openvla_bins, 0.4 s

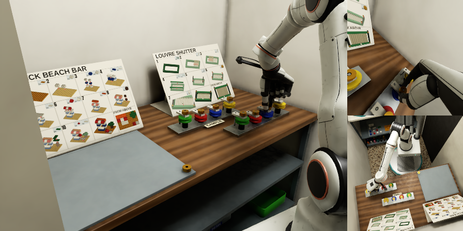R 404 -44 1150, 1 91 41, 66 -32 68, 9, tips 20 45 177, 23 88 178, 9 63 99, -14 59 88, -31 58 80. Base. Camera 1330, -1 -91 -41

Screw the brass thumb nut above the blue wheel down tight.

128 128 128 128 128 128 28 121 115 130 132 140 130 128 128 128 128 128 128 128 128 128 128 128 128
